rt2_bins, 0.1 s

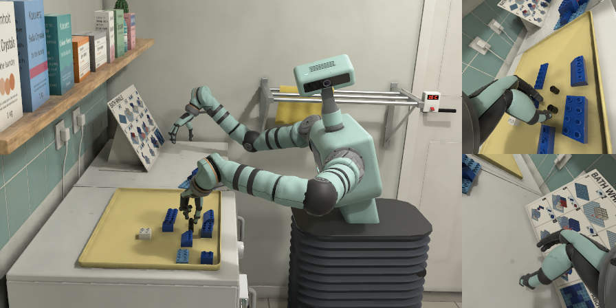R 640 -413 927, -1 0 -100, 86 51 -1, 64, tips 13 1 104, 18 78 105, 3 78 105. L 563 309 900, 0 0 -100, -70 71 0, 13, tips 13 -22 105, 13 -57 105, 6 -37 63. Base. Camera 497 1695 1527, -3 -95 -30, -100 2 4

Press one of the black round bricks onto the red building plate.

0 128 128 128 128 128 128 51 128 128 128 128 128 128 128 128 128 128 128 123 128 128 128 215 128 128 128 128 128 128 128 128 128 128 128 128
